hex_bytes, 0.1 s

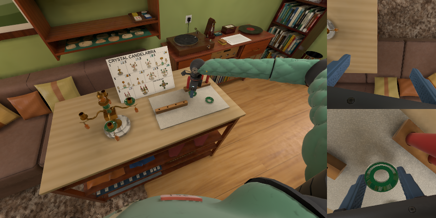R 180 650 668, 0 100 1, 35 -1 94, 57. L -722 145 288, 0 100 0, -99 0 -16, 110. Base. Head -9 50. Camera 702, -3 78 63, 100 4 0

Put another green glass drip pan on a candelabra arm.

84779873F8008008009268058017FD800800800000800800800800800
